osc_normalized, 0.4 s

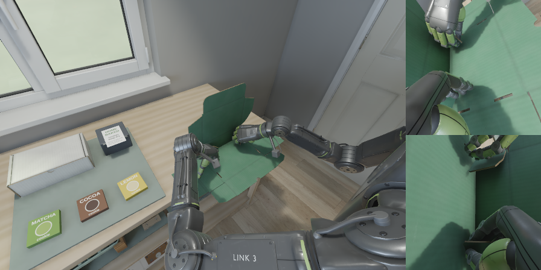R 523 -80 798, 45 -27 -85, 56 82 3, 0, tips 15 44 120, 19 55 124, 5 55 123, -12 54 120, -27 59 109. L 488 144 809, -1 2 -100, -24 97 2, 96, tips 15 12 123, 21 -105 124, 4 -106 125, -13 -107 122, -28 -103 103. Base. Camera 133 454 1425, 58 -45 -68, -60 -80 2

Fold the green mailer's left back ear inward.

[0.002, -0.004, -0.002, 0.000, 0.000, 0.000, 1.00, 0.000, 0.000, 0.000, 0.000, 0.000, 0.000, 0.000, 0.000, 0.000, 0.000, 0.000, 0.000, 0.000, 0.000, 0.000, -0.241, -0.123, 0.017, 0.029, -0.276, 0.022, -1.00, 0.000, 0.000, 0.000, 0.000, 0.000, 0.000, 0.000, 0.000, 0.000, 0.000, 0.000, 0.000, -0.003, -0.007, -0.003, 0.000, 0.000, 0.000]
